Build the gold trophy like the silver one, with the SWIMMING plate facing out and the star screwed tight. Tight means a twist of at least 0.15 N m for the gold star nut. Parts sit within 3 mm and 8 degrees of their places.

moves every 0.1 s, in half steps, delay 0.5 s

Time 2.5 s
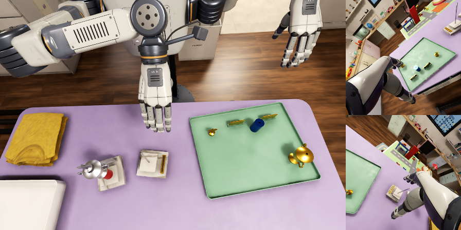C564 R490603305500600500499500400096t515488623i521606624m504606625r487607622l472604602e407567327 L577598351500600500500500600096t515512623i521394624m504394625r487393622l472396602e600577449

hold
B500496500
B500484500
B500469500
B500455500
B500446500
B500441500
B500440500
B500446500
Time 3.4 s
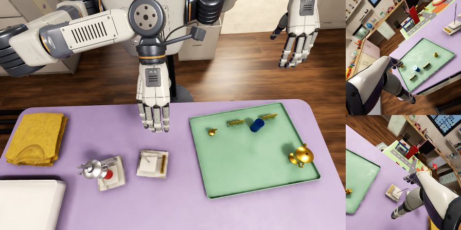C564 R487603305499600500499500400096t515488623i521606624m504606625r487607622l472604602e405567327 L574599351499600500500500600096t515512623i521394624m504394625r487393622l472396602e598577449

B500455500
B500469500
B500484500
hold
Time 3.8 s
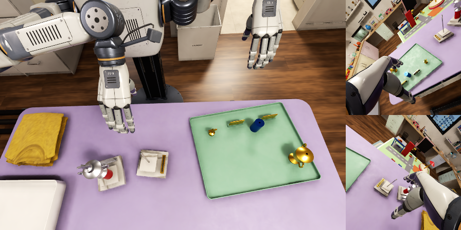C564 R462603305500600500499500400096t515488623i521606624m504606625r487607622l472604602e383567327 L550598351500600500500500600096t515512623i521394624m504394625r487393622l472396602e577577450

hold
hold
hold
hold
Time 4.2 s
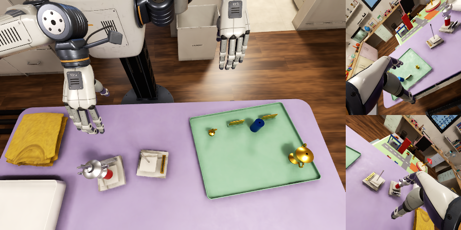C564 R444603305501600500499500400096t515488623i521606624m504606625r487607622l472604602e363567327 L531598351500600500500500600096t515512623i521394624m504394625r487393622l472396602e557577450

hold
hold
hold
Lm500502500
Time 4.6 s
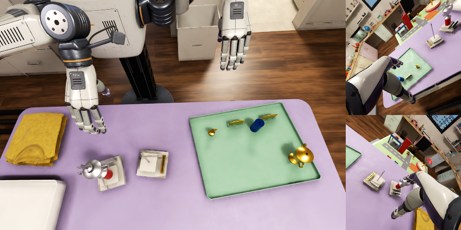C564 R446603305500600500500500400096t515488623i521606624m504606625r487607622l472604602e363567327 L533599351500600500500500600096t515512623i521394624m504394625r487393622l472396602e556577450

Li498500500m500519499r500511501l500502501
Li496500500m500544485r500542494l502524507
Li495500500m501556462r502564467l506554496
Lm502542456r503552448l507562468
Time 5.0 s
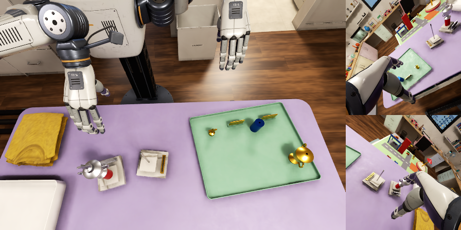C564 R445603305500600500499500400096t515488623i521606624m504606625r487607622l472604602e363567327 L533598351500600500500500600096t515512623i521394624m504394625r487393622l472396602e556577450

Li498500500m502519468r502525456l504539454
Ll502512462
Lm501501494r500500495
Lt500499500i500501500m500500495r500499495l501499494
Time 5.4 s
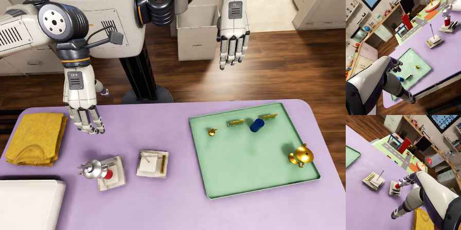C564 R445603305500600500499500400096t515488623i521606624m504606625r487607622l472604602e362567327 L533598351500600500500500600086t515512623i518395624m504427618r487421620l473410608e556577450

R489506502498498497500e481498503 L509510499498498501500t500489501i500511501
R472514504497496492500e454502506 L525528498496496500500t500486501i500512501l500500499
R451526505495492484500 L543548496493494500500t500492502i500508502r500500498
R432536505493490478500 L559566496492492498500t500479501i500520501m500500498r500500497l500500498
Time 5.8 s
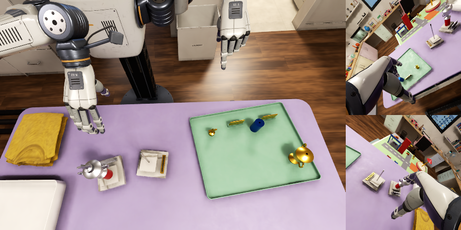C564 R445603305500600500499500400096t515488623i521606624m504606625r487607622l472604602e362567327 L533598351500600500500500600071t515512623i516395624m506457579r490461571l478462565e556577450

R415548500490486473500 L576584492489488498500t500493501i500508501m500500499r500500499l501500500
R402556491489484469500 L586598490486486497500t501479499i501521499m500500498r500500498l500500498
R394564480491482463500 L593604490485486498500t500506499i500492499m500500501r500500501l500500501
R393568466491482460500 L599610491485484498500i499491499
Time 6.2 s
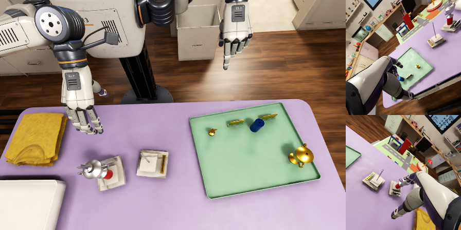C564 R443604305502600499501499400096t515488623i521606624m504606625r487607622l472604602e359567327 L535601351499600499499501600057t515503624i516404625m506457574r490460567l479461559e555578451

R400568455493484459500 L599608491483484496500t499512499m500500502e499530506
R410566444494486461500 L596608491485484495500
R423558440495488465500 L589600491485486495500
R438550440498490471500 L581590493488488496500
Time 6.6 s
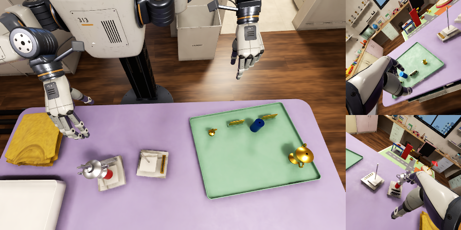C564 R426614304522597493510491401096t515488623i521606624m504606625r487607622l472604602e334579332 L550618348500600491491509599030t516485625i516423626m506456573r490460565l479461558e551582458

R455540448499494477500 L565572494491490496500
R469528458498496482500 L549552495493492497500e511520488
R480518472498498489500 L531534497
hold
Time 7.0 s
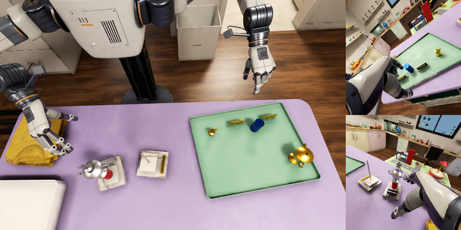C564 R409627296547588493517483403096t515488623i521606624m504606625r487607622l472604602e307598352 L569639346503598481481519596047t515496624i515410626m506457574r490460566l478461559e551587460

L504502500499498498500
R500500500
hold
hold
